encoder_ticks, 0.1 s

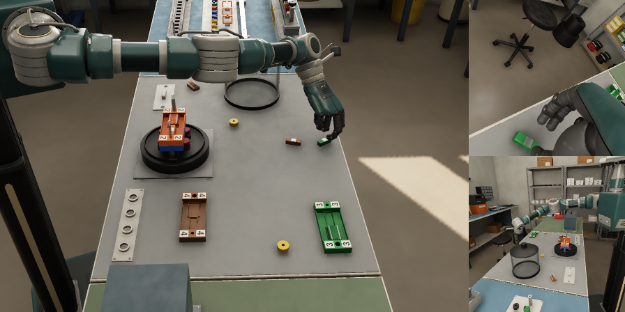R joints 86 17 -110 46 -113 84 -67, 710 -219 50, 0 0 -100, 22 -98 0, 27, tips 15 26 124, 24 68 125, 6 68 125, -10 40 66, -21 39 59. Torso joints 737. Base. Camera 105 -1089 832, 28 71 -65, 93 -37 0
3022,2238,791,2569,760,3003,1284,27,15,26,124,24,68,125,6,68,125,-10,40,66,-21,39,59,737,0,0,2048

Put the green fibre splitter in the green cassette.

3017,2220,794,2541,763,3006,1290,27,15,25,124,24,67,125,6,68,125,-10,40,65,-21,39,59,737,0,0,2048
